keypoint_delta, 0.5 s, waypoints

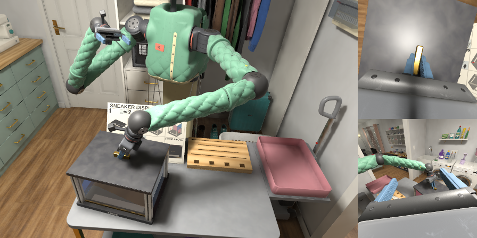R -263 364 1061, 58 7 -81, -79 -20 -58, 110. L -201 710 698, -42 90 10, 23 0 97, 16. Base. Camera 1767, 3 59 80, 100 -5 0

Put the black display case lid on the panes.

R500500500 L501500500496500484503500515 B500500500
